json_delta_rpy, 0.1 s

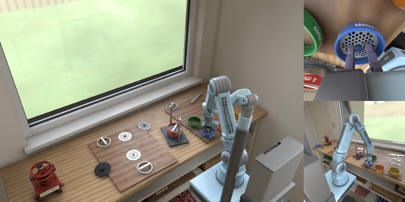R 407 -141 41, 0 0 -100, -87 -50 0, 25. Base. Camera -531 966 1241, 68 -47 -56, -57 -82 -1

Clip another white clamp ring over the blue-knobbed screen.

{"arm": {"position": {"x": -2.5, "y": 4.5, "z": 10.4}, "rotation": {"roll": 0.0, "pitch": 0.0, "yaw": -0.3}, "grip": 0.31}}
